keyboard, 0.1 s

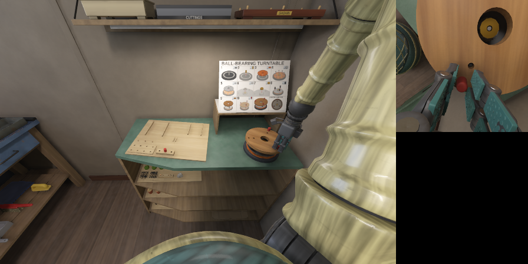R 420 498 500, 0 100 0, 78 0 62, 23. Camera 613, 0 63 78, 100 0 0

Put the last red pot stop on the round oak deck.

> r11
